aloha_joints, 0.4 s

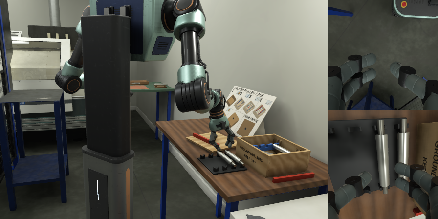R joints -38 20 123 2 -74 54, 269 -342 93, 23 -19 -95, 73 -62 30, 32, tips 0 -25 145, 12 24 147, -12 24 147. L joints -21 21 123 20 -100 12, 302 300 137, 0 0 -100, -100 0 0, 18, tips 0 18 145, 12 -17 147, -12 -17 147. Torso joints 936. Base. Camera -787 -681 525, 82 52 -24, 54 -84 3
[-0.370, 0.367, 2.147, 0.347, -1.740, 0.202, 0.14, 0.000, 0.018, 0.145, 0.012, -0.017, 0.147, -0.012, -0.017, 0.147, -0.658, 0.347, 2.151, 0.028, -1.283, 0.941, 0.25, 0.000, -0.025, 0.145, 0.012, 0.024, 0.147, -0.012, 0.024, 0.147, 0.936, 0.000, 0.000, 0.000]

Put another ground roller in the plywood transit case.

[-0.369, 0.367, 2.147, 0.347, -1.741, 0.202, 0.14, 0.000, 0.017, 0.145, 0.012, -0.017, 0.147, -0.012, -0.017, 0.147, -0.638, 0.337, 2.102, 0.027, -1.253, 0.929, 0.25, 0.000, -0.024, 0.145, 0.012, 0.024, 0.147, -0.012, 0.024, 0.147, 0.935, 0.000, 0.000, 0.000]
